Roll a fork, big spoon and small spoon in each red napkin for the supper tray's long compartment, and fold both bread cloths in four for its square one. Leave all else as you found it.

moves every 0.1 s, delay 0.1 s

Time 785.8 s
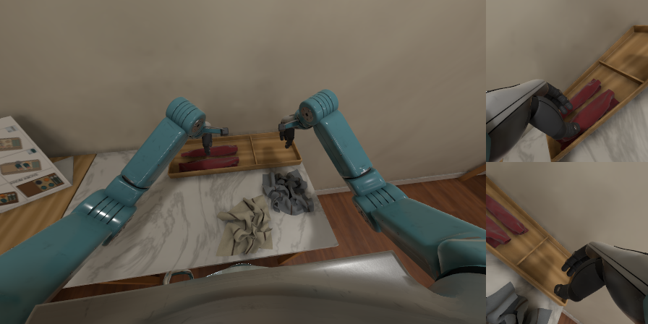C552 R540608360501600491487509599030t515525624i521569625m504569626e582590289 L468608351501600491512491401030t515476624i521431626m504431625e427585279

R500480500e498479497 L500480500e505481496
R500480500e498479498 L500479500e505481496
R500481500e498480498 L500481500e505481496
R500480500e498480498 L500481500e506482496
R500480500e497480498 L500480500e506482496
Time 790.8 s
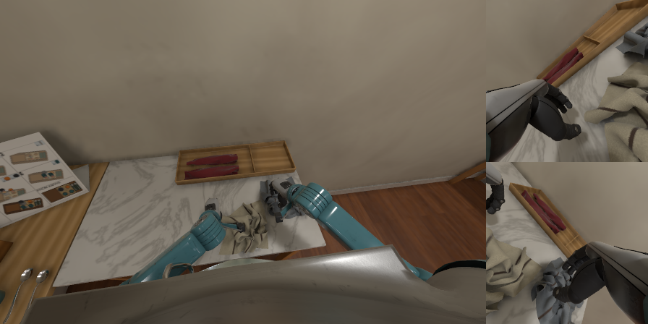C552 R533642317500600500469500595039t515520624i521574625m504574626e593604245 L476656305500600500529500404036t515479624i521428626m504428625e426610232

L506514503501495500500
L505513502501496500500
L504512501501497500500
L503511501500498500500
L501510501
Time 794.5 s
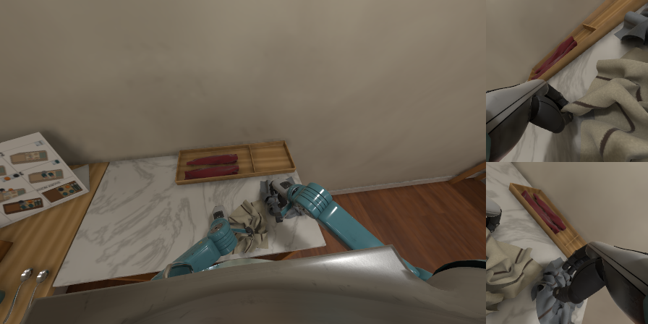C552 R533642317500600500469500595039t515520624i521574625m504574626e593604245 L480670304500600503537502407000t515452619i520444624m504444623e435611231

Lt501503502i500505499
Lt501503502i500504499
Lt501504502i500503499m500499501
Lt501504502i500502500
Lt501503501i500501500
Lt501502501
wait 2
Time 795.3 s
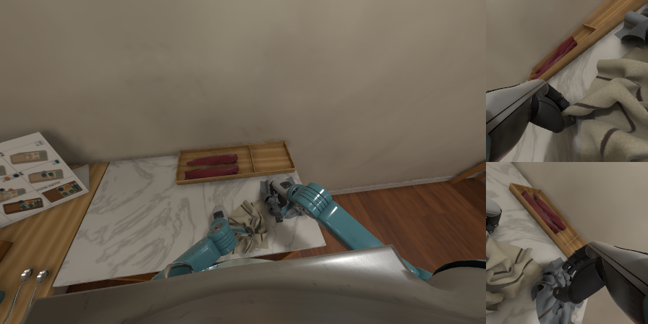C552 R533642317500600500469500595039t515520624i521574625m504574626e593604245 L479670304500600503537502407001t515461624i521446625m504443625e435611231

Lt500501500i500499500
Lt501494498i500504498m500502499
L500499500t502483494i499511496m501506498
Lt503473487i499518492m501509496
Lt504471485i499520490m501509496
hold
Li500520490m500508496
Lt506474486
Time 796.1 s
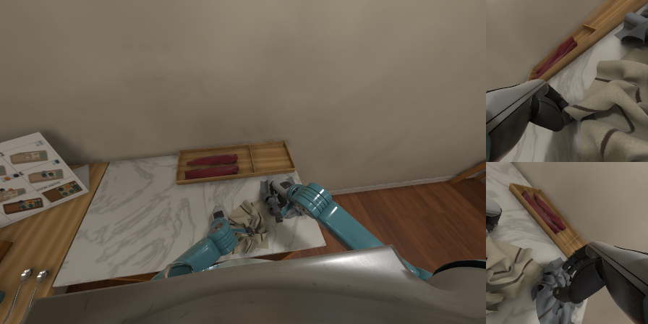C552 R533642317500600500469500595039t515520624i521574625m504574626e593604245 L480670304500600502537502407000t513455622i519447625m505447624e435611231

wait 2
Lt504474486i497521490
Li497521489
Lm501506497
Lt505473486i498522489
Li498522489
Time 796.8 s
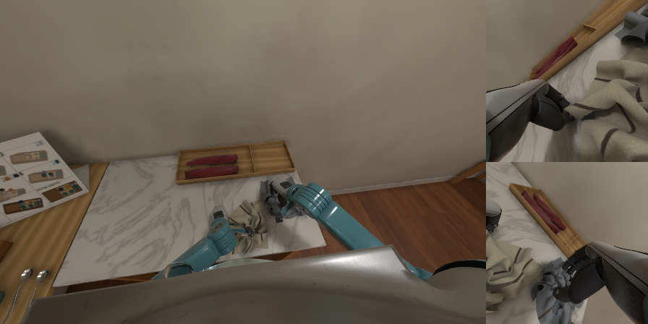C552 R533642317500600500469500595039t515520624i521574625m504574626e593604245 L479670304500600503537502407000t514454622i521447625m505450623e435611231

L500499500e498499503
L500497501
L499495501t505473485
L499495500
L499494500
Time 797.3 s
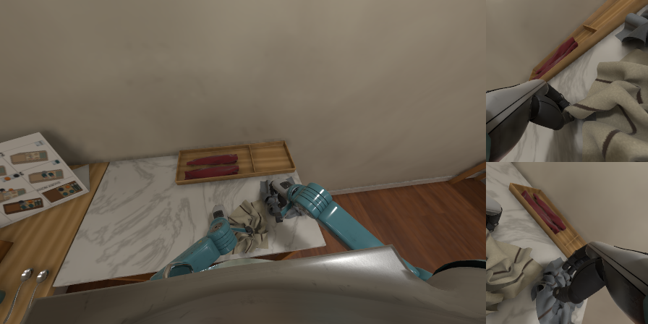C552 R533642317500600500469500595039t515520624i521574625m504574626e593604245 L479669305500600503537502407000t514454622i521447625m505450623e434611232

L498494500
L498494500
L498494501
L497495502
L495495503500501500500
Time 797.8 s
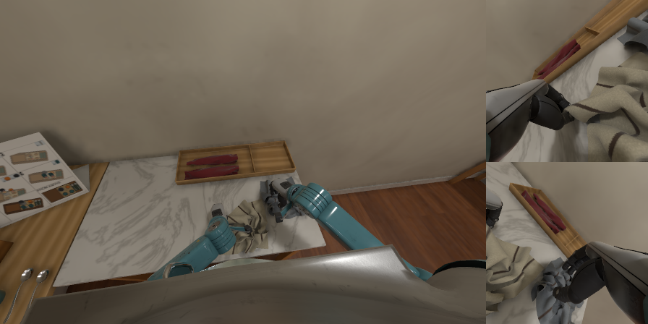C552 R533642317500600500469500595039t515520624i521574625m504574626e593604245 L479666305500600503537502407000t514454622i521447625m505450623e433611231

L492496503499503500500
L490497504499504500500
L489497505499504500500
L489496506500503500500
L489497506500503500500
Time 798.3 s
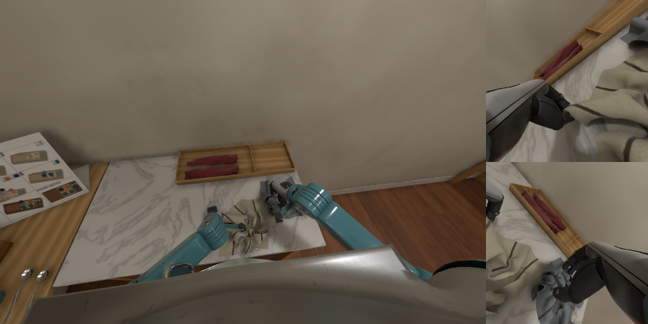C552 R533642317500600500469500595039t515520624i521574625m504574626e593604245 L474664306500600501533501406000t514454622i521447625m505450623e429610232

L488497505499504500500
L489497504499504500500
L491498504500503500500
L494499503500502500500
L496499502
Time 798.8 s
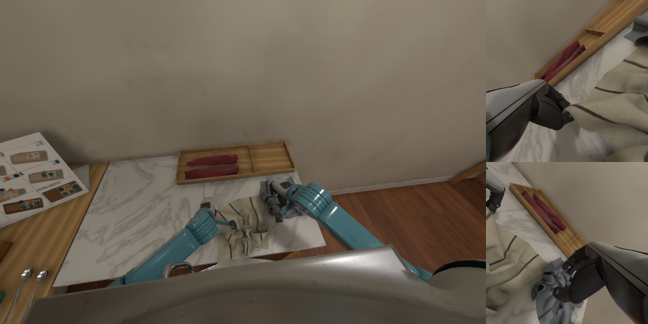C552 R533642317500600500469500595039t515520624i521574625m504574626e593604245 L468662309500600501527501404000t514454622i521447625m505450623e422608233

hold
hold
hold
Rt500499500 L499500501
R499501501i500501500m500501499 L497500502500501500500
R498502502500501500500 L494501504
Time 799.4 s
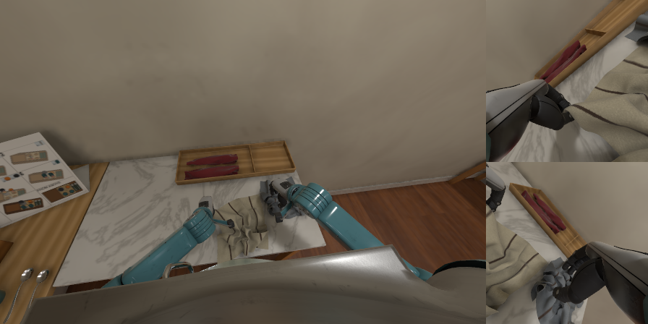C552 R532642317500600500469500595040t515520624i521574625m504574625e593604245 L467662310500600500526501403000t514454622i521447625m505450623e421608234

R498503502t500499500i500501500 L491501505500502499500
R498503502500501500500 L489501507
R497503502500502500500t501499500i500501500m501501500 L487500508500502500500
R497504503 L487500508e488496507
R497504503500501500500t500498500i500501500 L487501508500502500500
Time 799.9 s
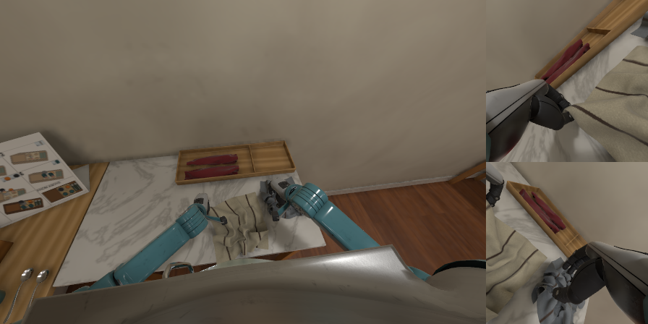C552 R531644318500600500472500596042t515519624i521575625m504575625e591605245 L462662313500600500523500403000t514454622i521447625m505450623e418607235

R497504503500501500500 L487501509500502500500
R497504503500502500500i500501500m500501500 L487500509500502500500
R498504502t500499500 L487500508500502500500
R497504502500501500500i500501500m500501500 L487501508500502500500
R497504503500501500500i500501500 L487501508500502500500
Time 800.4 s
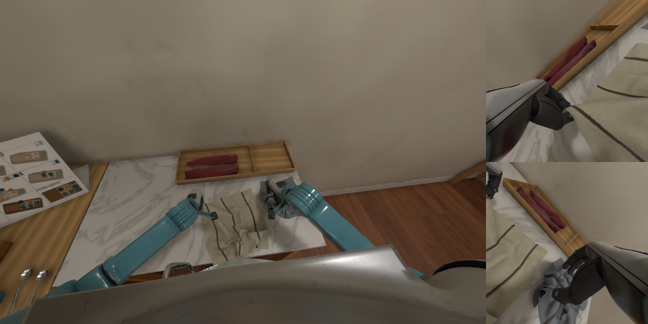C552 R530646320500600500474500597045t515517624i521576625m505576625e588606246 L455662317500600500520500402000t514454622i521447625m505450623e412605237

R497503503500502500500t500499500i500501500m500501500 L488501509500502500500
R497503503 L487501509500502500500
R496503503i500501500 L487501509
R496503504500501500500 L488501509500501500500
R496503504t500499500m500501500 L488502509500501500500
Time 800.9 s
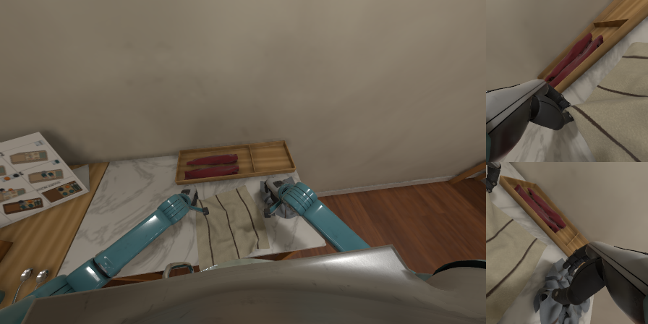C552 R528647321500600500476500597046t515516624i521578625m505577625e586607247 L448663322500600500517500401000t514454622i521447625m505450623e408602240

R496503503 L487502509500501500500
R495503503i500501500 L488502509500502500500
R495503503500501500500 L488502509
R496503504t500499500m500501500 L488502509500501500500
R496502504501501500500 L487502509500501500500
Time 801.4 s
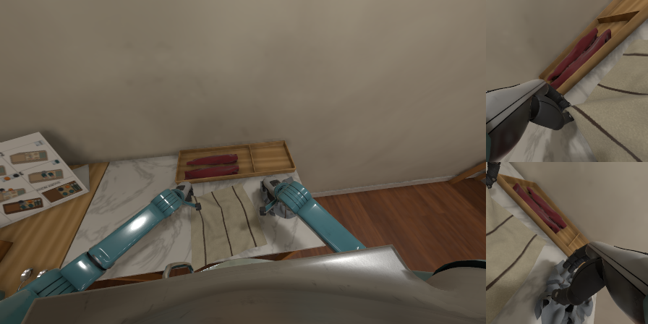C552 R526649323500600500478501597048t515516624i521578625m505578625e583608248 L442664327500600500514500401000t514454622i521447625m505450623e406600242

R496502503 L488502508500501500500
R496503503500501501500 L489501508
R497503503 L490501507500501500500
R498502502 L493501505
L496501503
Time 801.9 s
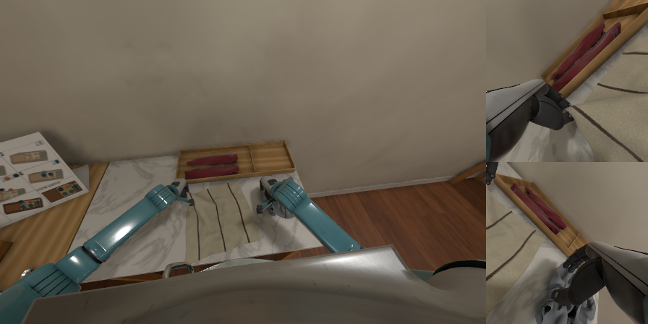C552 R524651325500600500479500598049t515515624i521579625m504579625e580608249 L436665331500600500513500401000t514454622i521447625m505450623e403598245

R499500500
hold
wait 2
Ri500501500 L499501499
R498501499t500499500m500501500 L498503499500499500500
R497501499 L496505499500497500500
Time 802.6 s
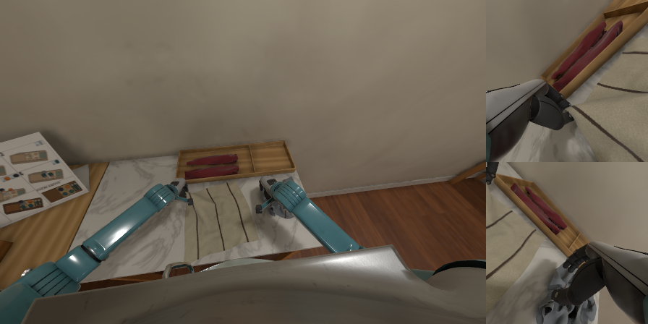C552 R523651325500600500479500598049t515515624i521579625m504579625e580608249 L435665331500600500513500401000t514454622i521447625m505450623e403598245

R495502499i500501500 L495506498500496500500
R495502499 L494506497500496500500
R495501498t500499500i500501500 L495506498500496500500t505474486
R496501498 L496504499500497500500t504481491i499517492m500504498
R496502499i500501500m500501500 L497503499500498500500t502497498i500505497m500498500
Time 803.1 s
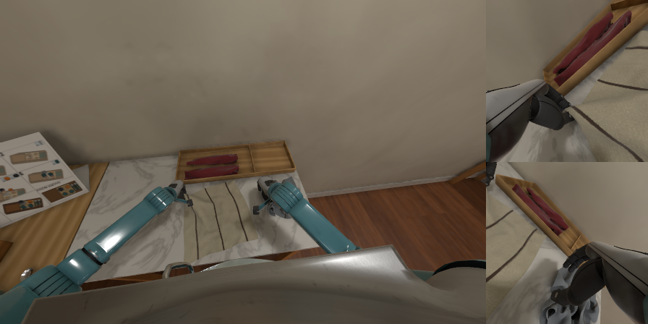C552 R521651324500600500479500598051t515514624i521580625m504580625e578609249 L432668330500600500519500402000t514454622i521447625m505450623e404599244

R497501499 L497501499t501510502i501495500m499492502
R498501499500499500500t501499500 L498501499i502497500m499493502
R498501499 L498500500t501515502i501492500m499489502
R498501499t500499500i500501500m500501500 L498500499t500507501i501496500m500496501
R497500499500499500500t500499500 L497498499t500506500i501494500m500495500
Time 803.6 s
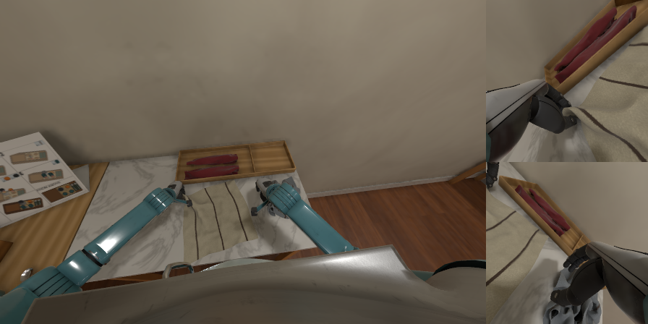C552 R520652324500600500478500598053t515513624i521581625m504581625e577609249 L431669330500600500521500402007t515464624i521442625m504442625e404599243

R497501499t500499500 L495497498t500502500
R498501499500499500500 L494496498t500503500i500496500m500497500
R498501499t500499500i500501500m500501500 L493496497m500497500
R497501499500499500500 L493496497t500503500i499497500m500497500
R497501499t500499500 L494495497t500503500m500497500
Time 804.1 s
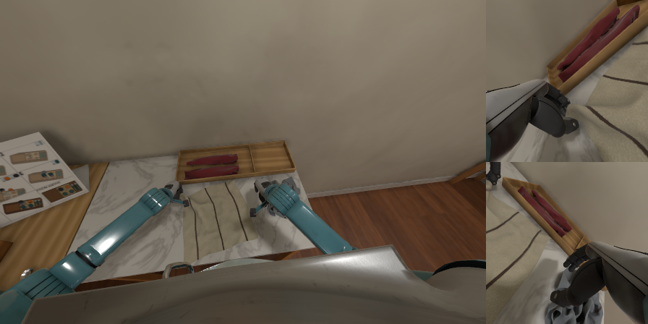C552 R518653323500600500477500597055t515512624i521582625m504582625e576609249 L428667329500600500521500402020t515471624i522435625m504435625e401598241

R496500499500499500500 L496492495t500504500i500496500m500497500e491494497
R495501498t500499500 L499489492
R495501498500499500500 L502487490t500505500i500496500m500496500
R495502498t500499500i500501500m500501500 L503487489t500503500m500497500
R494501499 L503487489t500505500i500495500m500495500
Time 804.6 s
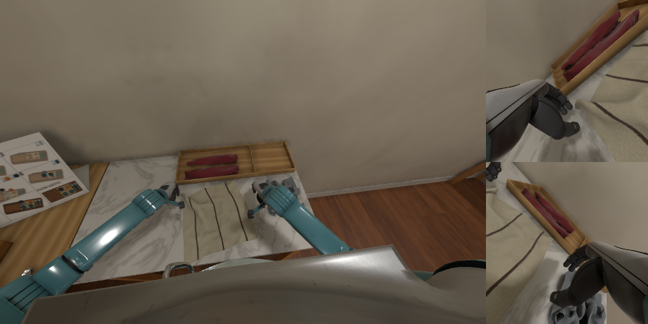C552 R516653322500600500475500597056t515511624i521582625m504582625e575610249 L427663326500600500521500402029t515475624i521431625m504431625e398596239

R494501499500499500500 L503487488t500503500i500498500m500497500
R493502499 L504490486t500505500i500495500m500495500
R493502498500499500500 L506493484t500503500i500498500m500498500
R492501498 L509496482500499500500t500505500i500495500m500495500
R492501498500499500500 L509498480t500502500i500498500m500498500
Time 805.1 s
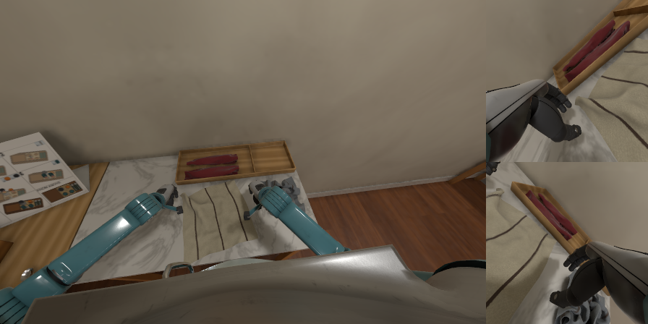C552 R513654322500600500474500596057t515511624i521583625m504583625e573610249 L429657319500600500521500402041t515481624i521425625m504425625e395595234

R492502498500499500500 L509498480t501505500i500495500m500495500
R492502498500498500500 L509498480t501502500i500498500m500498500
R492502498e499500505 L510498480t500505500i500495500m500495500
R492501498e501499507 L509499481500499500500t500502500i500498500m500498500
R494501498500499500500 L508499485t500504500i500496500m500496500
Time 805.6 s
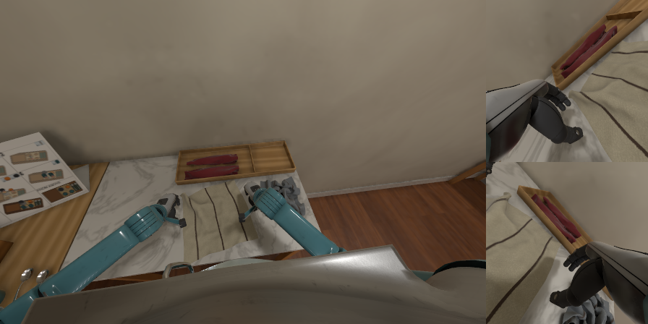C552 R508655321500600500471500596057t515511624i521583625m504583625e571610250 L434655308500600501522501402050t515486624i521420625m504420625e395595227

R496501499 L505499490
L502500495
R499500500 L501500498
hold
hold
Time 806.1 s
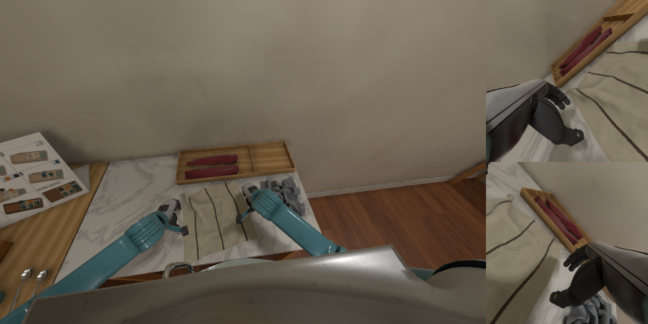C552 R506655320500600500471500596057t515511624i521583625m504583625e571610251 L437655303500600501523501403058t515489624i521417625m504416625e395596223

R498503500 L502503500
R495506501501499500500 L504506500500499500500
R491510502501498500500e498500508 L506510499500498500500e507505501
R488513503e500499514 L508513498500497500500e509507501
R487515503500498500500 L510515498501497500500m500501500
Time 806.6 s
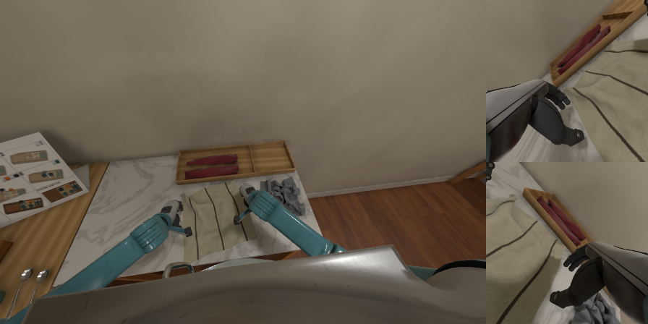C552 R504658321500600501469499595058t515511624i521583625m504583625e570610252 L439658303500600500524501403058t515489624i521417625m504416625e397597224

R487515503 L509515498501497500500
R489514502501498501500 L508514498500497500500
R491513501501498501500 L506514498500498500500
R495512501 L504513499
R498511500 L502511500
